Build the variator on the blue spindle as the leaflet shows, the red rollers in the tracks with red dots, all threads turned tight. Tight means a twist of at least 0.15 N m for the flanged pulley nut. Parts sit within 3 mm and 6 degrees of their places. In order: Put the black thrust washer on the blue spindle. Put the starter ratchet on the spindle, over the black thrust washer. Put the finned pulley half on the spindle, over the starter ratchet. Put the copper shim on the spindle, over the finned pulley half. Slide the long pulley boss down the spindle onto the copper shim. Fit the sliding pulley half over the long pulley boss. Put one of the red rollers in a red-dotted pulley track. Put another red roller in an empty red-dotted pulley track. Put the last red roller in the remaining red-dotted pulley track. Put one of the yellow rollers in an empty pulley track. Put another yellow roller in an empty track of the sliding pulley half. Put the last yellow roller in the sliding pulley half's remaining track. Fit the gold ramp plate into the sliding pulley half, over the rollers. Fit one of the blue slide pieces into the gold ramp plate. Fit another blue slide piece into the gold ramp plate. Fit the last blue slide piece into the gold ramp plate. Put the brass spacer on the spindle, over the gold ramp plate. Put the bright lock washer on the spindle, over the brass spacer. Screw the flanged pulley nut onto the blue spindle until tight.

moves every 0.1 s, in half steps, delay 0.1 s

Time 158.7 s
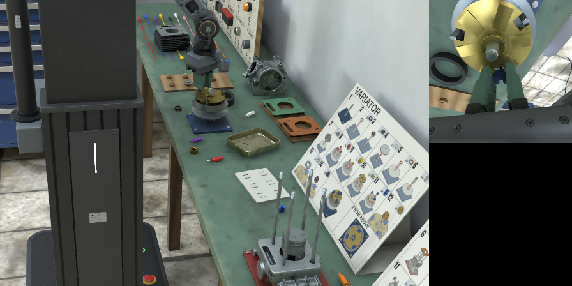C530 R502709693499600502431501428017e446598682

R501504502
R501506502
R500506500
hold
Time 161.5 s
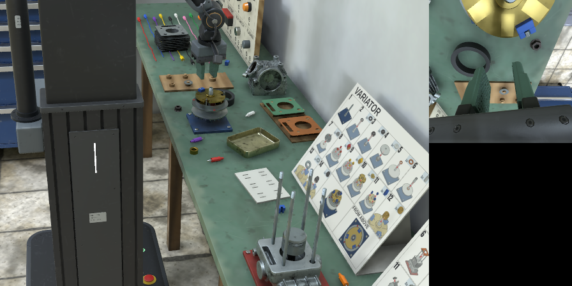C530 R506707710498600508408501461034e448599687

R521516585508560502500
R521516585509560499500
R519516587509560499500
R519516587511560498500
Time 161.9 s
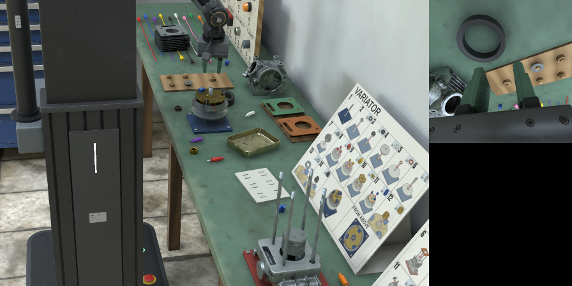C530 R510710729501599514400500506034e454603694

R521516585510560497500
R521514583509560495500
R521514583509560495500
R522516584508560493500
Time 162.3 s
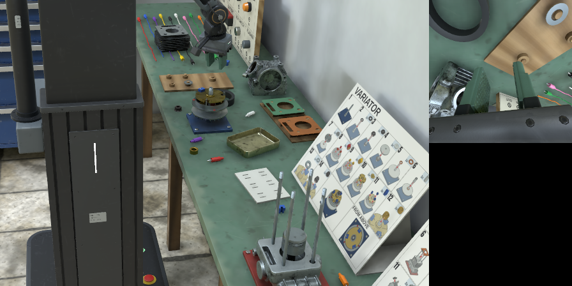C530 R514713748511598518414500550034e457607703

R522516584508560493500
R521516583508560493500
R520516581505560492500
R520516581504560491500
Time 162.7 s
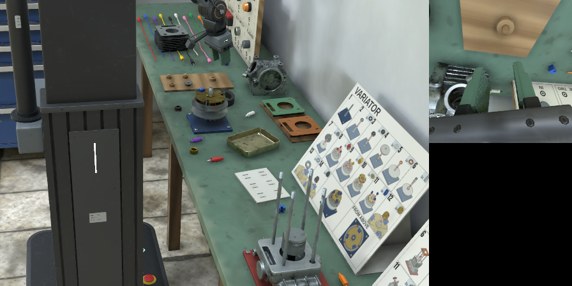C530 R519717766523596515445500584034e459614714

R520516581504560491500
R520514581504560491500
R520514581501560490500
R520516577501558490500
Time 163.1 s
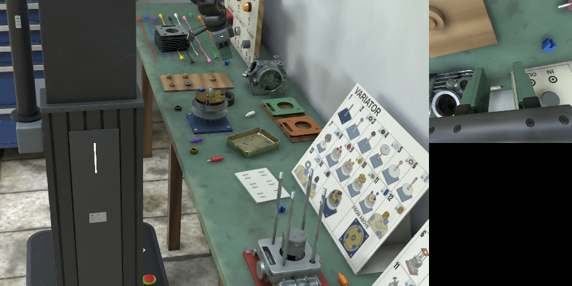C530 R523720785534594504488500599034e460626727

R519516570499554491500
R515512561499546491500
R510508548500534493500
R507504531500522496500
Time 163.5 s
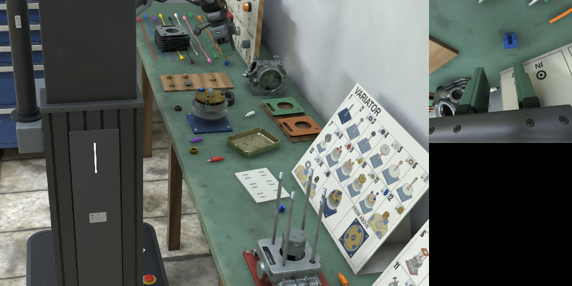C530 R526723799538592489527500596034e462647739

R504502514501512497500
hold
hold
hold
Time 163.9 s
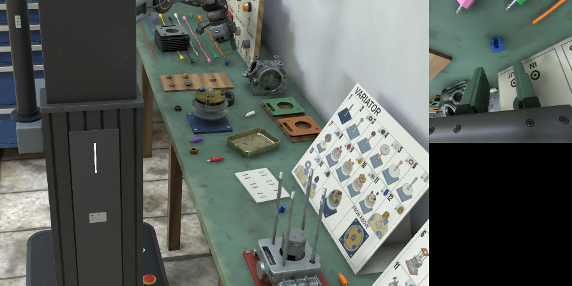C530 R527723802538591486534500594034e462657742

R501514502
R500528500
R500532500
R500528500
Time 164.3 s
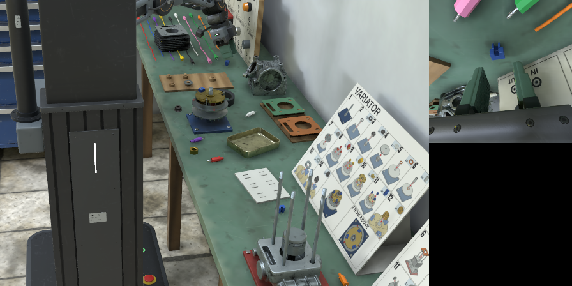C530 R527727802538591486534500594034e462659742

R498524501
R498518501
R500510500
hold
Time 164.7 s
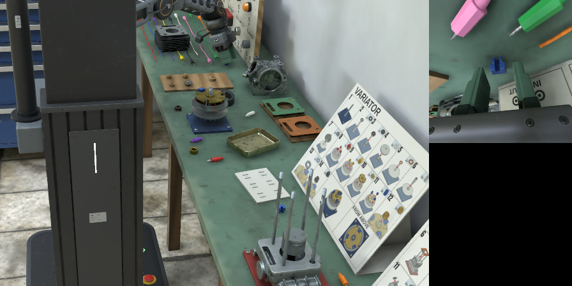C530 R527732802538591486534500594034e462662742

hold
R499500498500500500466
hold
hold
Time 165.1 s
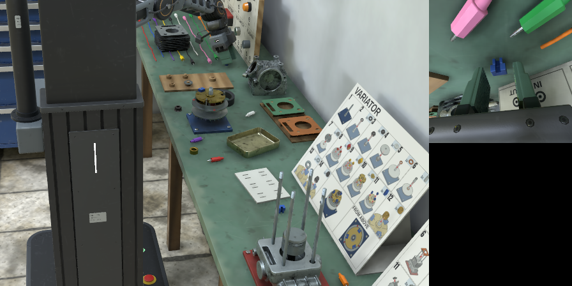C530 R527732802538591486534500594034e462662742

hold
hold
hold
hold
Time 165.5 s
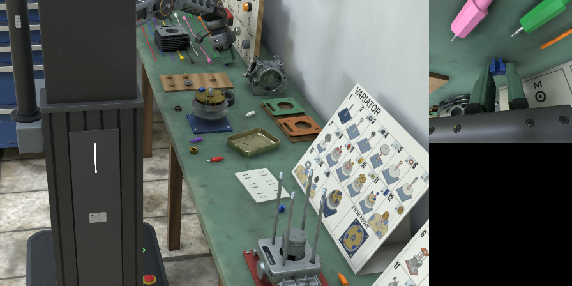C530 R527732802538591486534500594018e462662742

hold
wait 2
R495480499
R485460498
R464450494
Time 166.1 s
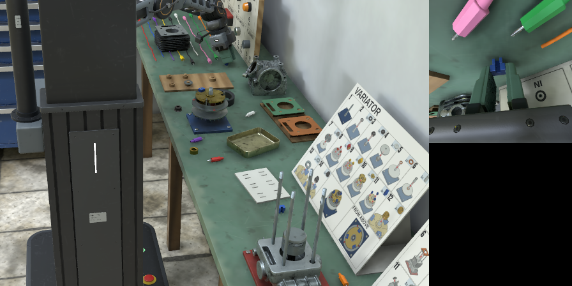C530 R526730802538591486534500594017e462660742

R449450488
R451458487
R464470491498500501500
R481486495
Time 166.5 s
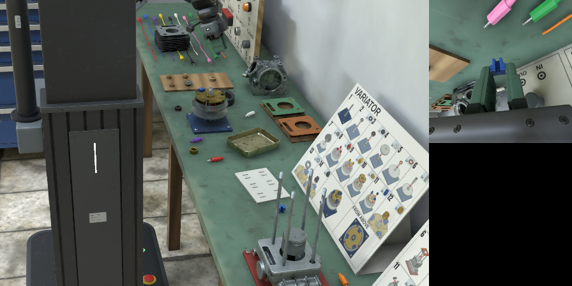C530 R517720800539591487534499594017e457643740

hold
hold
hold
B497500500
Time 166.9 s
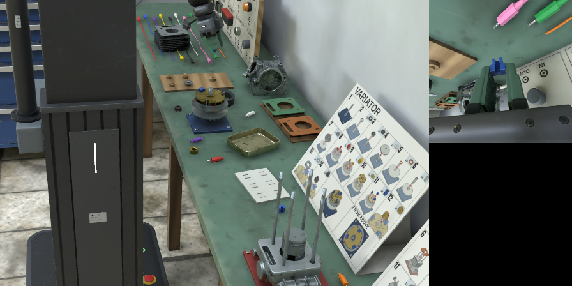C530 R515718799538591486534500594017e456640740

B490500501
B479500501
B468500501
B458500502
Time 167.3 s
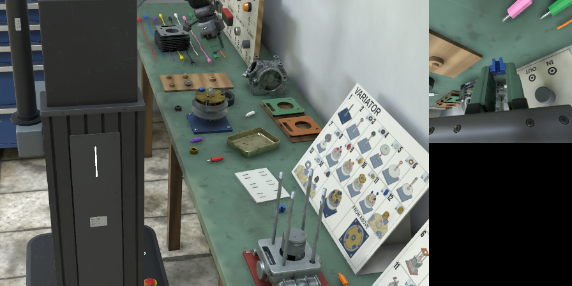C530 R516718793538591486534500594017e457640735

B450500502
B444500503
B439500503
B436500504
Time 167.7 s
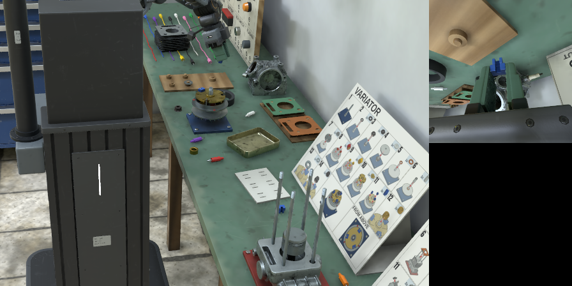C530 R521718772538591486533500594017e461640715

B435500503
B437500503
B440500503
B445500503
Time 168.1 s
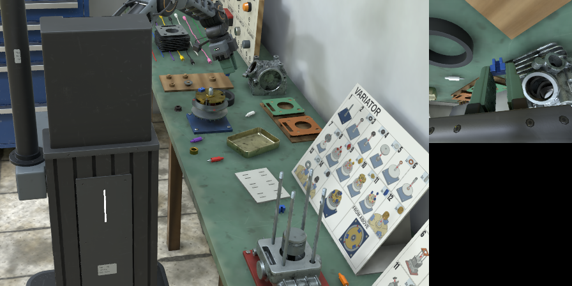C530 R527718745539591487532500595017e468640688

B453500503
B461500502
B471500502
B482500501
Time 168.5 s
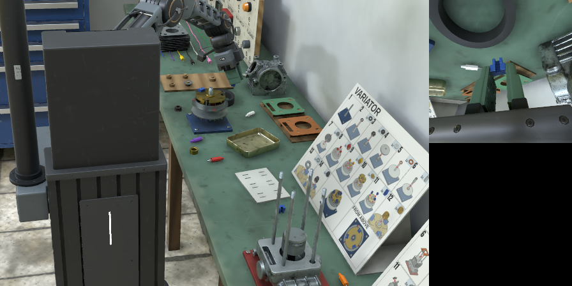C530 R531718726539591487532500595017e473640667

hold
hold
hold
hold
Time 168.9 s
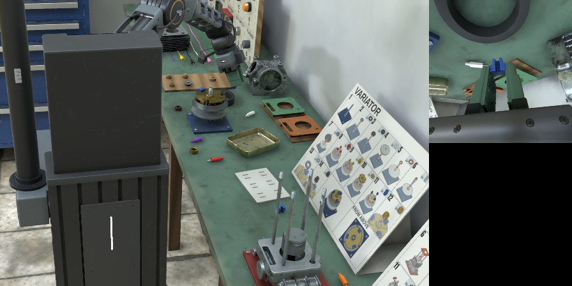C530 R531718724539591487531500595017e474640663

hold
hold
R497488495500488500500
R494472490500474500500
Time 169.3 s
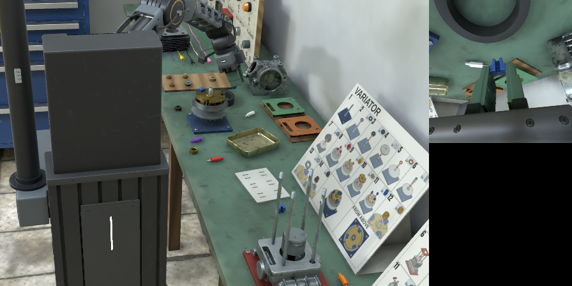C530 R531718724539591487530500595017e474640663

R491456485500462500500
R489446481500452500500
R488440477501444502500
R486438473501442502500
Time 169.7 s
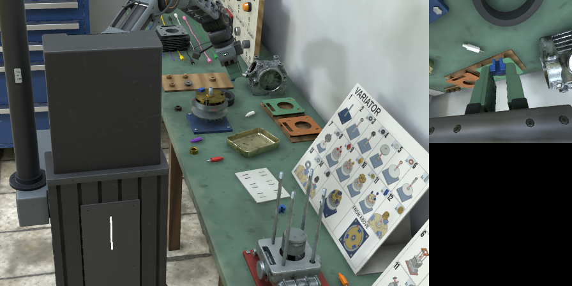C530 R529708720541591501498500600017e471627656

R483440471500442500500
R479446464498440501500
R471460447498440501500
R464474431501442502500
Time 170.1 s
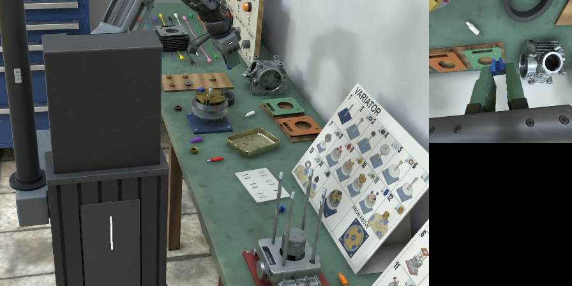C530 R525696712537591519454500589017e467612643

R456486419501444502500
R453496414498446501500
R452504412498446501500
R454512415498448501500
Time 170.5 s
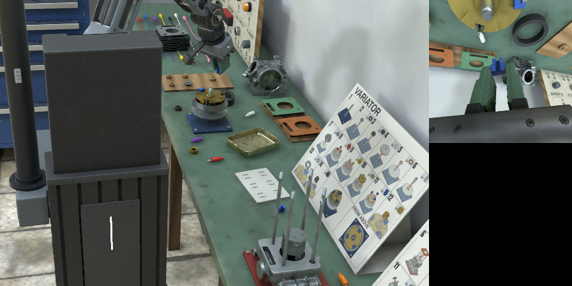C530 R515693694525591532421500561017e460600627

R465526433498452501500
R473540455499456503500
R486542476501466502500
R494534490500478500500
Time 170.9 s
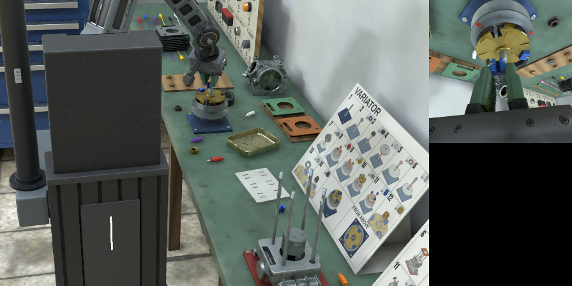C530 R508700681512591539405500531017e457597619

R496520498
hold
R499500498
hold
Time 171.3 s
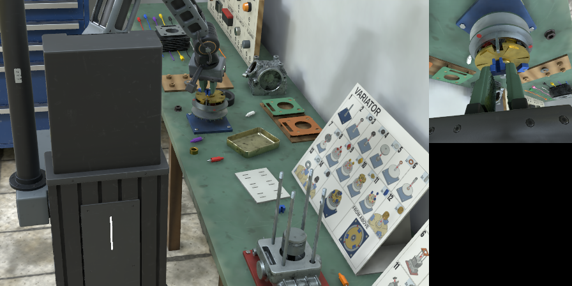C530 R508703680510591540403500524017e460598620

hold
R499506503
R500512504503500501500
R499514503
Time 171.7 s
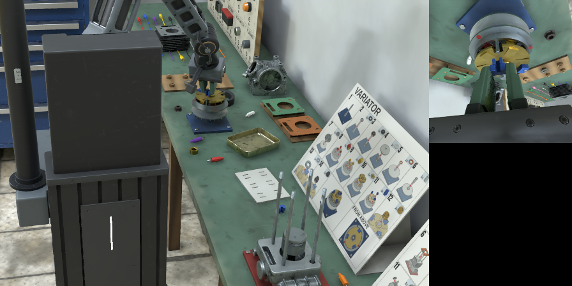C530 R508704680510591540403500524017e460598620

R500512500
R498510497
R499508494
R500508496
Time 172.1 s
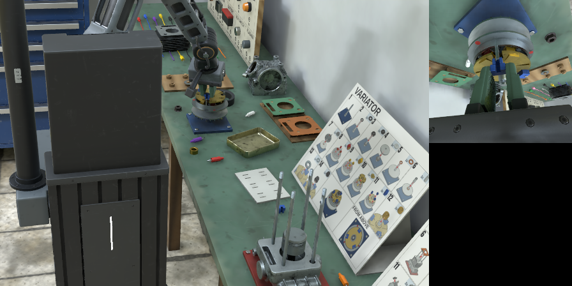C530 R507707680510591541403499524017e462599622

R499510498
R500508500
R502504499
R500502500
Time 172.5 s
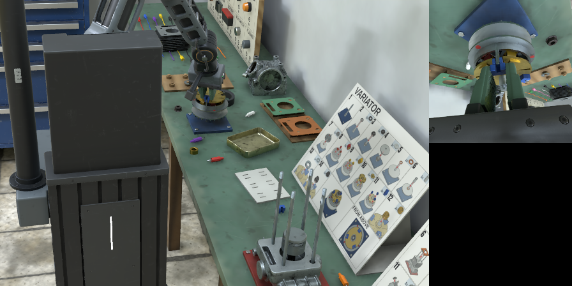C530 R507709680510591541403499524017e462600622

R498502501
R498506501
R500508500
R501506502
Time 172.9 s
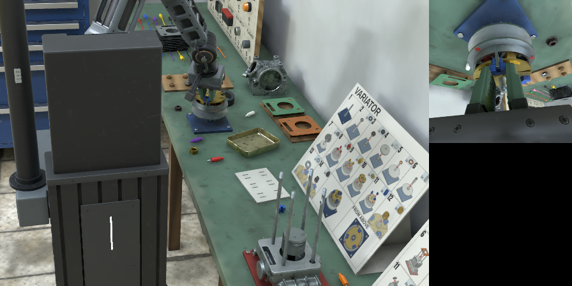C530 R507710680510591541403499524017e463600623

hold
R500500500
hold
R500500500500500500510
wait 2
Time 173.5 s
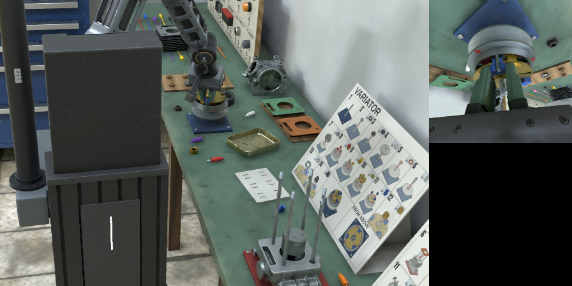C530 R507710680510591541403499524017e463600623

hold
hold
hold
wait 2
R500480500
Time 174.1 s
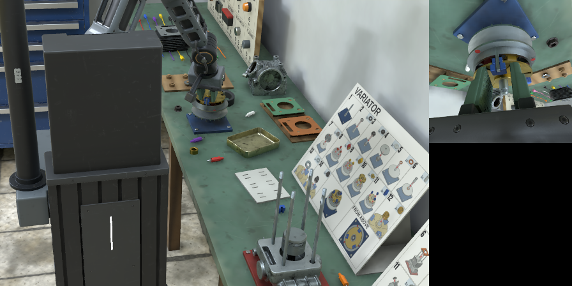C530 R507710680510591541403499524027e463600623

R503462493
R516470467497496499500
R529490439492492502507
R536508420490490503500
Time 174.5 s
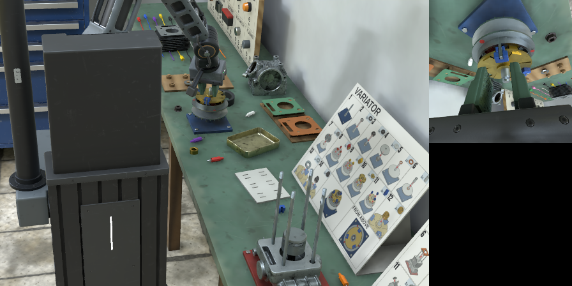C530 R509705677509591540403500523027e461598619

R539518409489488502500
R542522405489488502500
R542522405488488503500
R542522405487488501500
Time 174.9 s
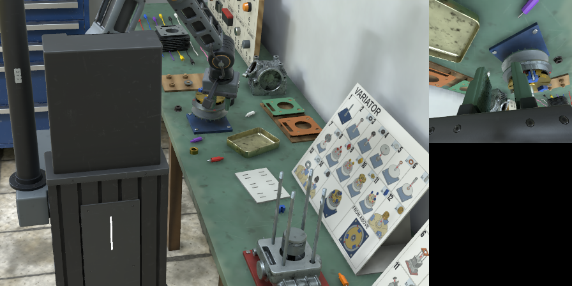C530 R518708658505594534401500515034e466599614

R542522405488488500500
R543522407488488500500
R544522406487488501500
R543522404487488501500
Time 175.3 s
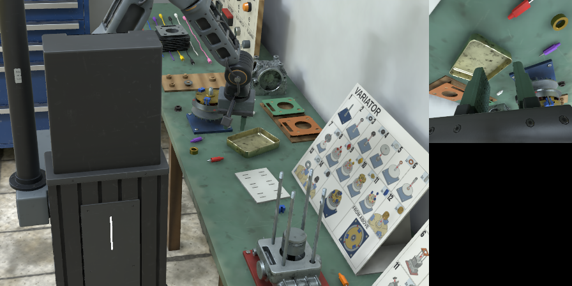C530 R527712637501597526400500506034e473601609

R542520405488488500500
R542520405488488500500
R544522406487488498500
R544522406487488498500
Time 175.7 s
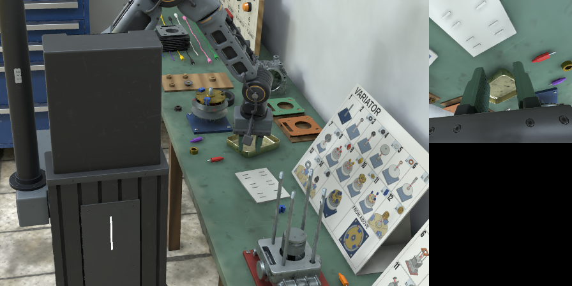C530 R537716616499599517400500497034e481605603

R544522406487488498500
R544522406487488498500
R543522407487488498500
R539520414489488497500
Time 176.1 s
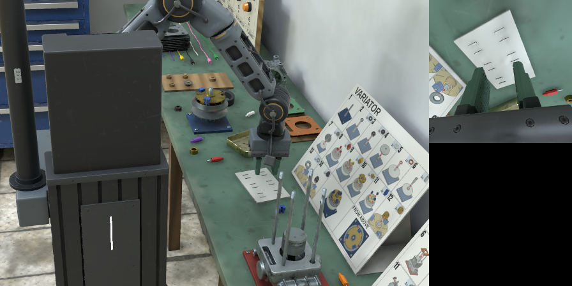C530 R547721596499600508401500487034e489611596

R536518423492490498500
R528514441492492498500
R519510461
R510504482497498499500
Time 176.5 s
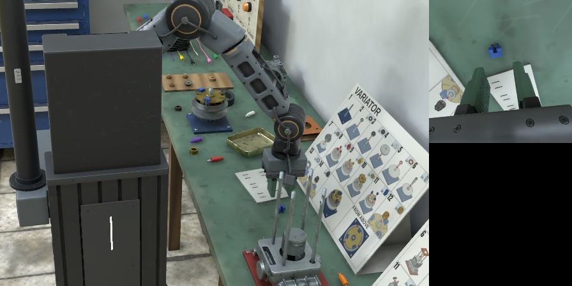C530 R555725579500600501402500480034e495618589

hold
R500500500
hold
R500502500
R498514501
